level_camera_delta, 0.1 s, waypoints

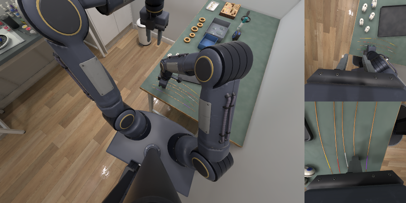R 83 645 371, 0 100 0, -40 0 -92, 0. L 8 361 470, 0 100 0, 91 0 -42, 44. Camera 1457, 0 93 36, 100 0 0

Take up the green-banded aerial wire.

R502475500500499500500 L500500500500500500500
